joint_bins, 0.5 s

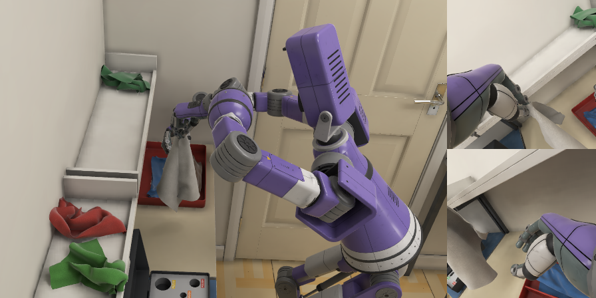R joints 87 52 -61 72 136 -56 -9, 574 -170 196, -33 80 -50, 93 38 0, 32, tips 15 23 124, 24 70 125, 6 70 125, -10 40 66. L joints 152 24 -96 110 70 -86 91, 529 4 402, 21 1 -98, -97 -7 -21, 0, tips 15 -39 125, 25 -48 125, 3 -45 125, -10 -43 56. Torso joints 375. Base. Camera 242 1267 1305, 10 -80 -59, -98 -19 9

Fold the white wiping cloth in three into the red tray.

123 124 131 121 132 125 123 85 128 128 128 128 128 128 128 128 128 128 128 128 128 128 128 128 128 128 128 0 128 128 128 128 128 128 128 128 128 128 128 128 128 128 128 128
